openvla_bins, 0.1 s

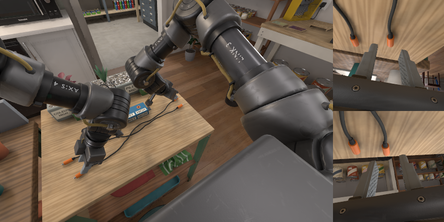R 28 -79 708, 39 14 91, -79 -46 40, 35. L -285 184 478, -52 76 39, 50 65 -58, 35. Base. Camera 530, 0 -67 -75

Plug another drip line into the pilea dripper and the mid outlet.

130 129 131 128 128 128 82 126 131 129 128 128 128 82 128 128 128
